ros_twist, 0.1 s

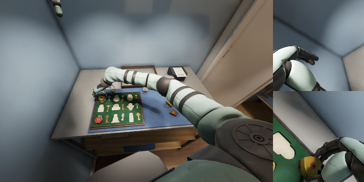R 555 18 44, 0 0 -100, 29 96 0, 37, tips 13 14 105, 21 63 105, 5 63 105. L 480 28 515, 13 15 -98, -98 -10 -15, 81, tips 13 10 103, 18 -89 104, 3 -90 105. Base. Head -22 45. Camera 110 -31 565, 60 -27 -75, -38 -93 3

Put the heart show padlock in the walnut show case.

right_twist: {linear: {x: -0.002, y: -0.009, z: 0.000}, angular: {x: 0.00, y: 0.00, z: 0.00}}
right_gripper: {position: 0.022}
right_thumb: {thumb_x: 0.000, thumb_y: 0.000, thumb_z: 0.000}
right_index: {index_x: 0.000, index_y: 0.000, index_z: 0.000}
right_middle: {middle_x: 0.000, middle_y: 0.000, middle_z: 0.000}
left_twist: {linear: {x: 0.000, y: 0.000, z: 0.000}, angular: {x: 0.00, y: 0.00, z: 0.00}}
left_gripper: {position: 0.081}
left_thumb: {thumb_x: 0.000, thumb_y: 0.000, thumb_z: 0.000}
left_index: {index_x: 0.000, index_y: 0.000, index_z: 0.000}
left_middle: {middle_x: 0.000, middle_y: 0.000, middle_z: 0.000}
cmd_vel: {linear: {x: 0.000, y: 0.000}, angular: {z: 0.00}}
head: {pan: 0.00, tilt: 0.00}
